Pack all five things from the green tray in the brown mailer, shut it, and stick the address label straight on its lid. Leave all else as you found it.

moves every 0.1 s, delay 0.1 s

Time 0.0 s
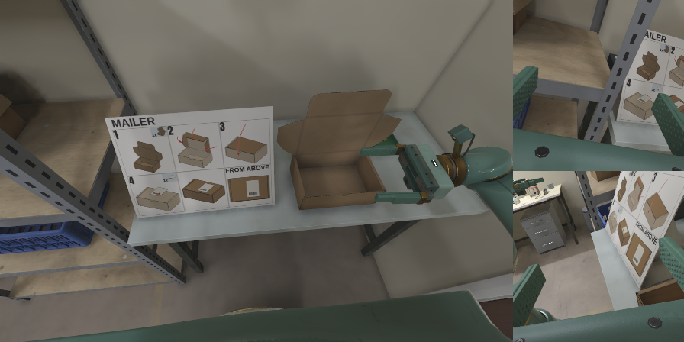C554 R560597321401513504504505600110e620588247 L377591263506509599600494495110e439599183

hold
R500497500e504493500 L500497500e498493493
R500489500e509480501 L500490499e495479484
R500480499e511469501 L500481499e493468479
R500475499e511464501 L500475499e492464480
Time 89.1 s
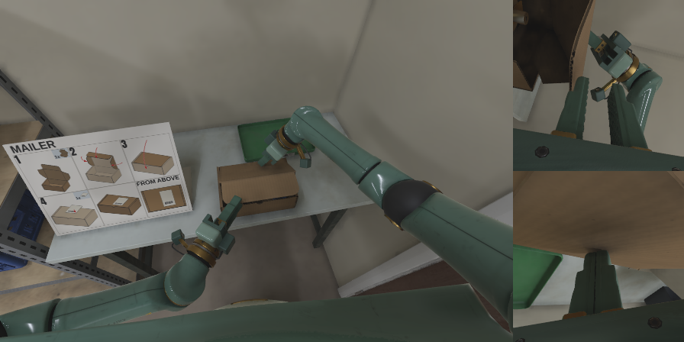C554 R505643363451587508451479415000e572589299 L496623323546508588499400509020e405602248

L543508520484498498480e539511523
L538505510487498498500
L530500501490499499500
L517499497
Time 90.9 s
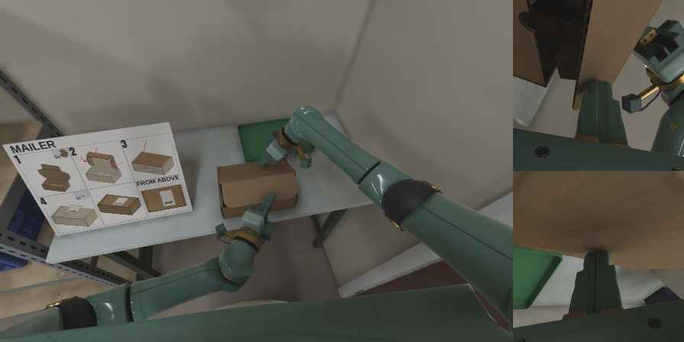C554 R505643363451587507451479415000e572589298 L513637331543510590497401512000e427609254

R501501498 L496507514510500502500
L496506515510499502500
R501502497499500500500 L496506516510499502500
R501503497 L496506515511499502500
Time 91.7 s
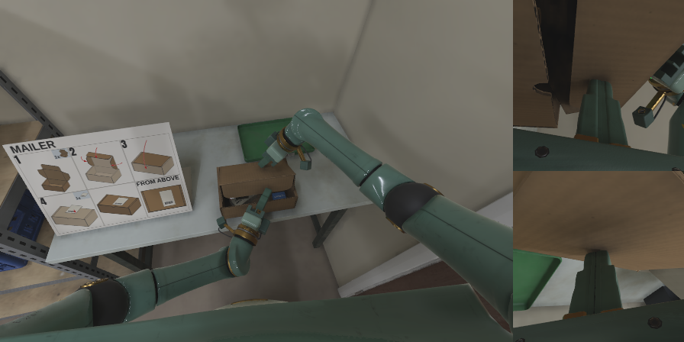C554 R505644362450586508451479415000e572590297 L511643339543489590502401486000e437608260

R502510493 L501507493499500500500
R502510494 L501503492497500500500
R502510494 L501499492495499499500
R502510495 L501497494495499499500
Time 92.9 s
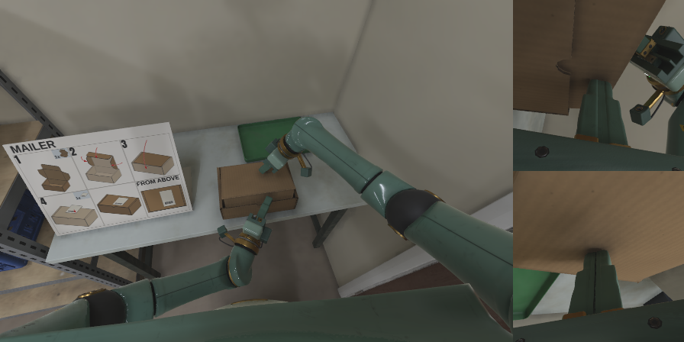C554 R506648359450586507451479415000e573592295 L512646333542494591501400493000e435610255

R501507499 L482483478490496494500
R501508499 L482481481487495493500
R501508499 L485482486487495493500
R501508499 L489486491490497495500
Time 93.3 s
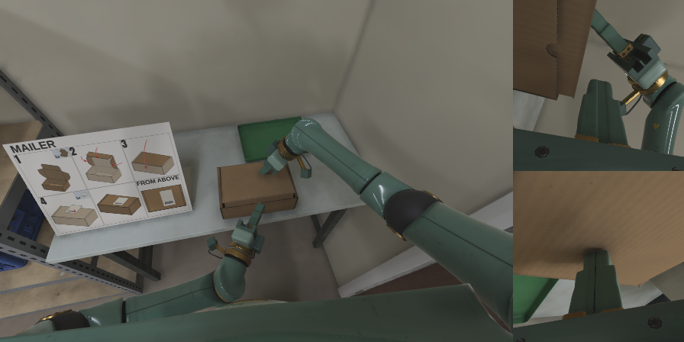C554 R506650359450586507451479415000e572592295 L504638324537506593493401509000e421610245

R501507500 L492490494493498496500
R501507500 L496494497
R500505500 L499498499
hold
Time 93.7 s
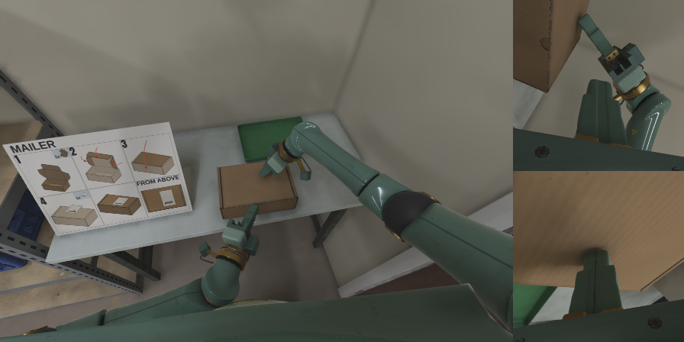C554 R506652359450586507451479415000e572593295 L501635322535513593488402518000e418609243

R500503500
hold
hold
R501497500 L495497502496499499500
R501491500500500500500 L490493505492498498500
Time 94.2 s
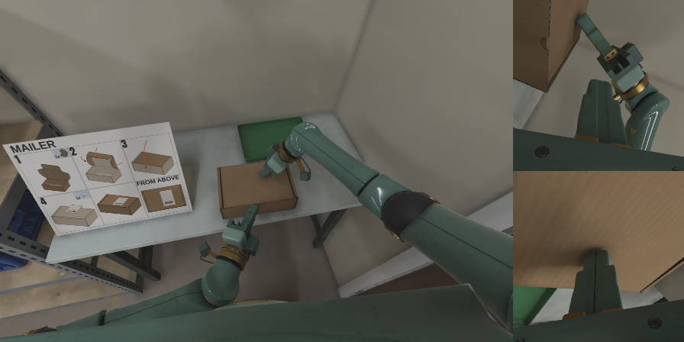C554 R506652359450586507451479415000e572593295 L501635322535512593488402517000e418610243

R500482500 L486489506489497496500
R499477501501500500500 L483486506486497495500
R496482506505501500500 L481484506483497495500
R492491512509502500500 L482483506482497495500e483490511
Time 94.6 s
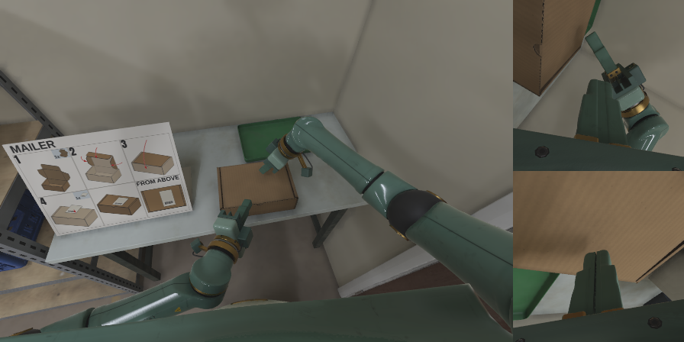C554 R506645359450586508451480415000e574592295 L495630324533528590481408535000e411607243

R490494518513504500500 L484484504482497494500
R490492522516505499507 L486484503482497494500
R493491524517507499500 L488484501482497494500
R497490524518508500500 L489484499482497494500
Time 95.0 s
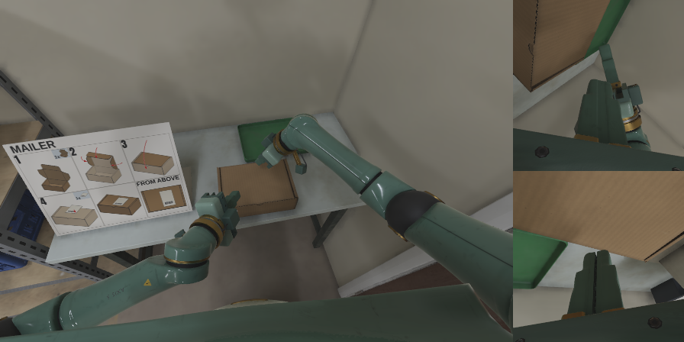C554 R502642367452583528446497416004e572593295 L488623326532548582472422557000e406603247

R501490522518508500500 L491485499482497495500
R505489521517508500504 L493484498481497495500e498494518
R510489520517508500500 L494484496481497494500
R514488519518509499503 L495485494481497494500
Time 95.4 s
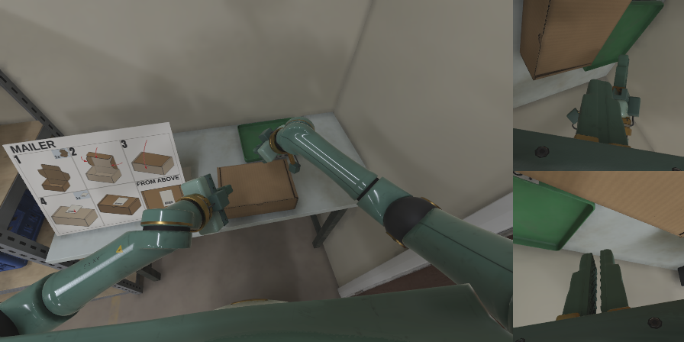C554 R502638376456575550438515423006e573595293 L485617325534563570465439571000e406602252

R517488516518509499500 L497485493481497494500
R520488514517508499500 L498484492482497494500
R523488512517508499500 L500484492482497495500
R525487509517508498500 L501484491481497495500
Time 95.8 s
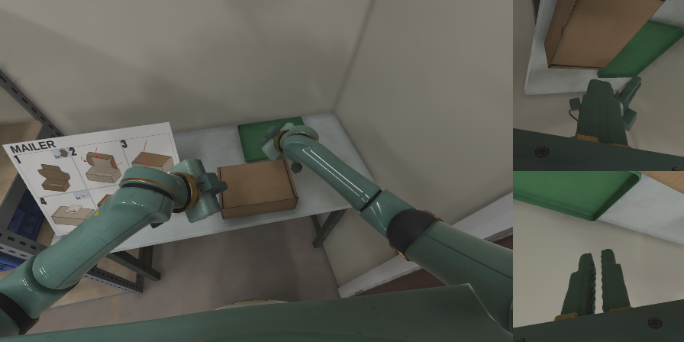C554 R510633384465558574429535439008e575599286 L483610321538578550457467584000e406598261

R527487506518507497500 L502485490482497495500
R529486503518506497504 L502486490483497495500
R531486500518505496500 L502489492486497496500
R531485497518504496504 L502492495490498497500
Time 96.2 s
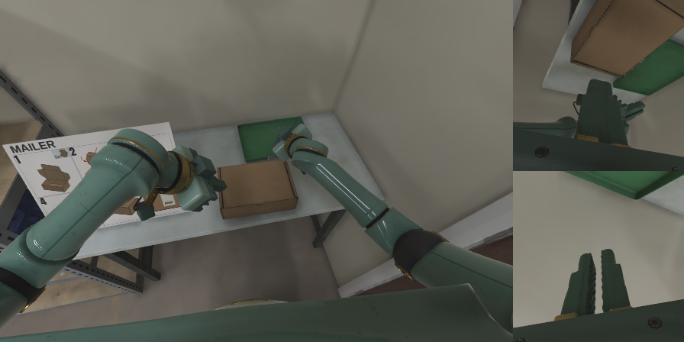C554 R520628386473541587426549454010e577603279 L484604317542584533453489588000e406594268

R531484494518502495500 L501496497
R530483491518501494500 L500498499498499499500
R528483488518499493500
R525483486517497493503
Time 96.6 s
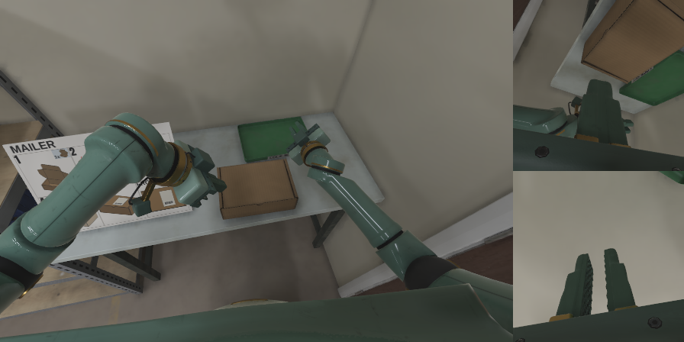C554 R533621384478519596429564471014e580607268 L484602316544586526451498587000e405591271

R522484483516496492500
R519484481515495491500
R516484480514493490500
R515485479513491489504
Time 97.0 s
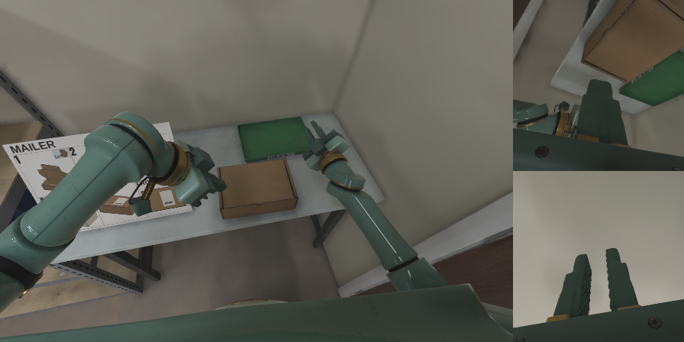C554 R543614376472499596441579484017e582611254 L484602316544586526451498587000e405591271

R515487477511490489500
R515489475510490489500
R514490474509489488500
R513491475508488488500
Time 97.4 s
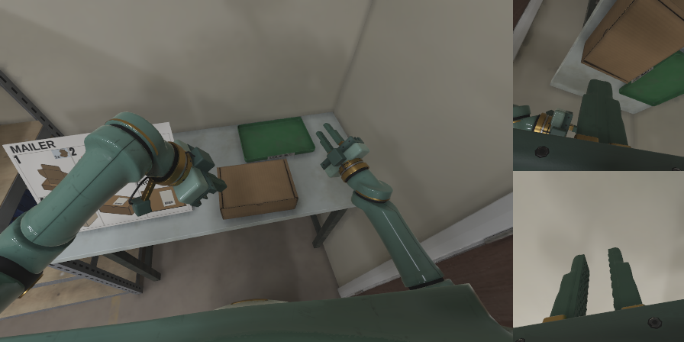C554 R548610367459491591455588489021e587610247 L484602316544586526451498587000e405591271

R512492476507488488500 L500500500
R512494475506488488504
R513494475505487487500
R513495476504488487500e529483491
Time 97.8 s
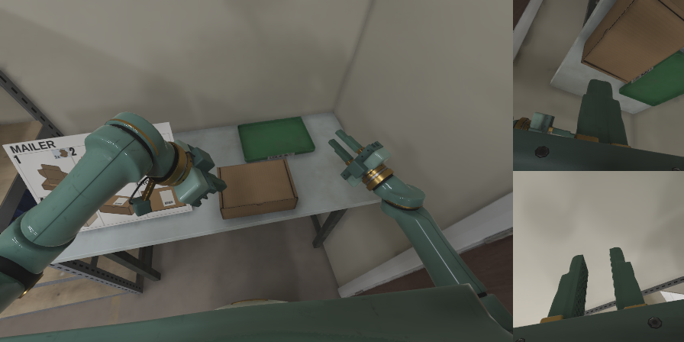C554 R554606355440492580476597491025e602604240 L484602316544586526451498587000e405591271

R512496480503490489500e524484493
R510497484502492491500e520486495
R506498491501495495500
hold
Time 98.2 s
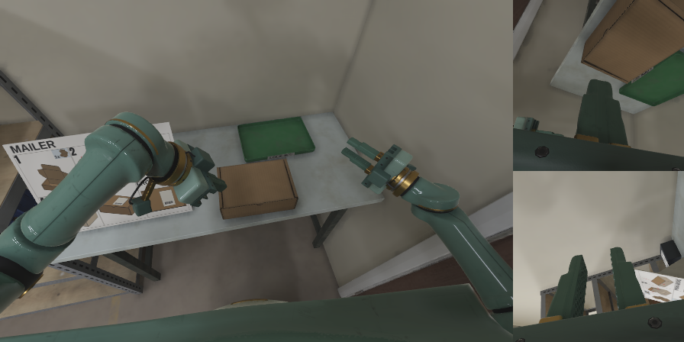C554 R559605348430499571492599493025e610598238 L484602316544586526451498587000e405591271

hold
hold
B501500502
B504500509
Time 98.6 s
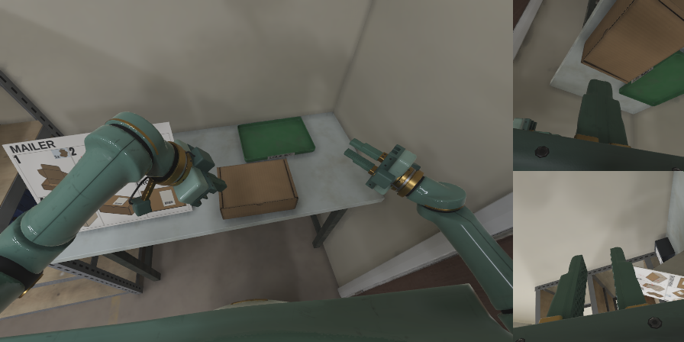C554 R559605347429500570492599493025e610598238 L484602316544586526451498587000e405591271

B508500519
B512499530
B516499540
B520499550
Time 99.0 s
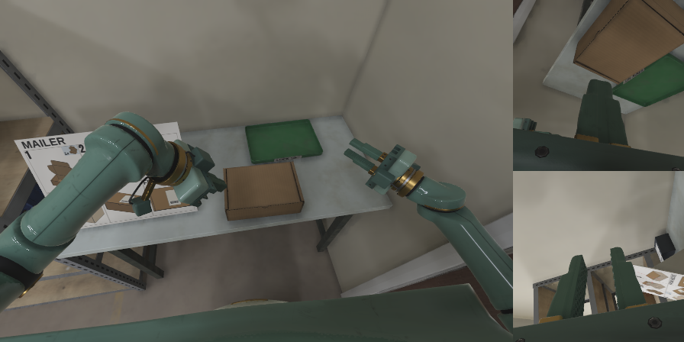C554 R559605347429499570492599493025e610598241 L484602316544586526451498587000e404591271

B524500558
B527500565
B529500571
B531499575
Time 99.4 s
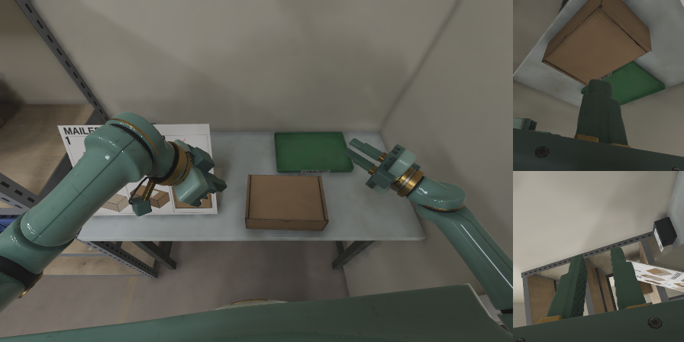C554 R559605347429499570492599493025e610598238 L484602316544586526451498587000e405591271

B533499579
B534500582
B534500582
B533500580
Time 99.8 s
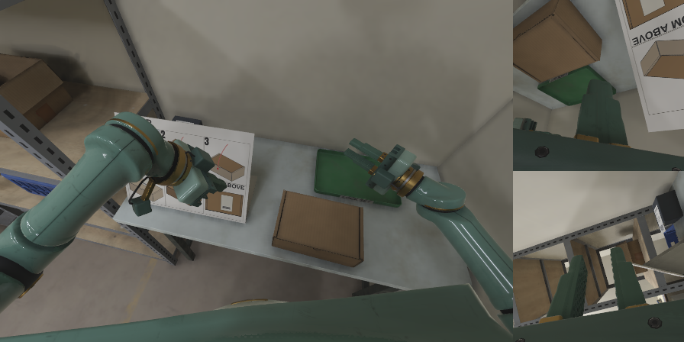C554 R559605347429499570492599493025e609598243 L484602316544586526451498587000e404591270

B532500578
B530500573
B528500568
B526500561
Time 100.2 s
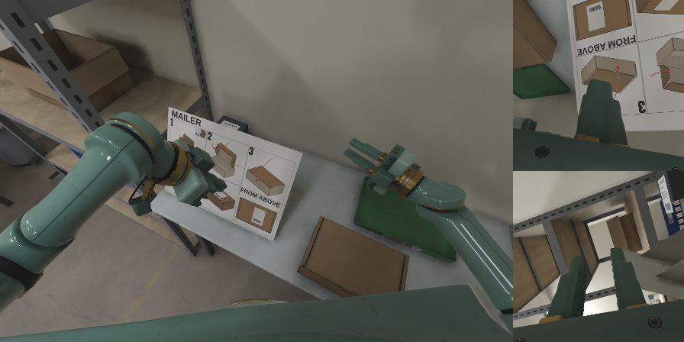C554 R559605347429499570492599493025e610598238 L484602316544586526451498587000e405591271

B523499554
B519499546
B515500536
B510500525
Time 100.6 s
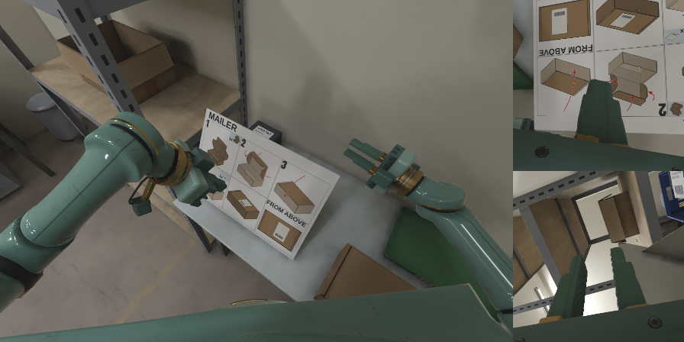C554 R559605347429499570492599493025e610598239 L484602316544586526451499587000e405591270

B506499515
hold
hold
hold
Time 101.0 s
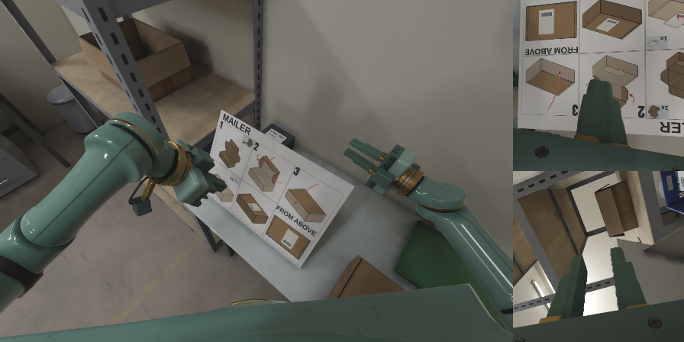C554 R559605347429499570492599493025e610598238 L484602316544586526451498587000e405591271

hold
hold
hold
hold
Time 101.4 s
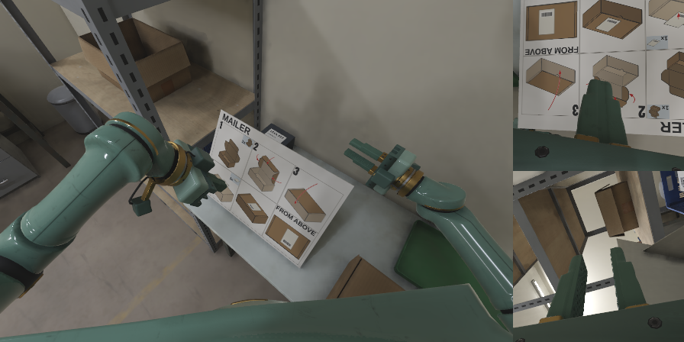C554 R559605347429499570492599493025e610598238 L484602316544586526451498587000e405591271

R500503500e502502501 L500503500e493495504
R500510500e504506501 L500509500e484491510
R500517500e506512501 L500517500e481494512
R500523500e504517501 L500523500e483500511
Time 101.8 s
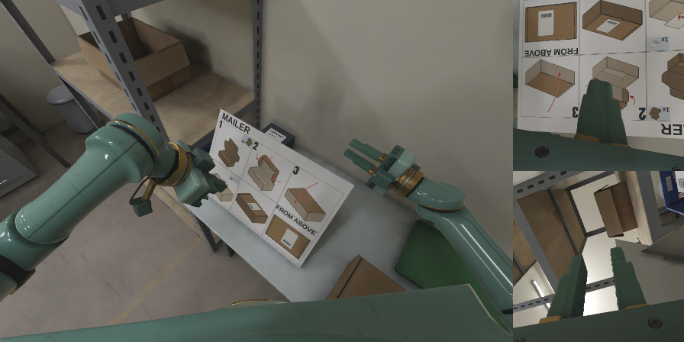C554 R560605347429499570492599493025e611597238 L484602316544586527451498587000e402588273

R500527500e502519502 L500526500e486505508
R500524500e502518501 L499523500e490508507
R500520500e503518501 L500520500e492510507
R500520500e503518501 L500520499e493511508
